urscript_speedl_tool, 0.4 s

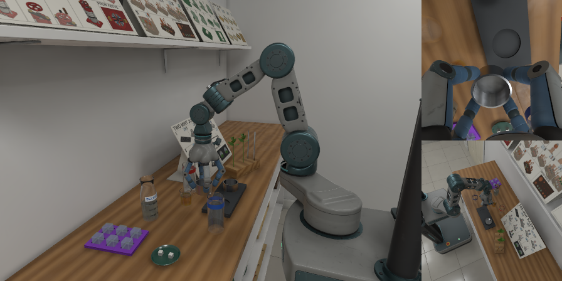R -33 445 881, -1 100 0, 18 0 -98, 58, tips 0 -39 157, 38 0 157, 0 38 157, -39 0 157. Base. Camera 564, -1 31 95, 100 2 0

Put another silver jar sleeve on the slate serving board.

speedl(in_tool([0.142, -0.037, 0.069, 0.00, 0.00, 0.00]), a=5)
rq_move(186)
set_thumb([0.000, 0.000, 0.000])
set_index([0.000, 0.000, 0.000])
set_middle([0.000, 0.000, 0.000])
set_ring([0.000, 0.000, 0.000])
set_base([0.000, 0.000, 0.000])
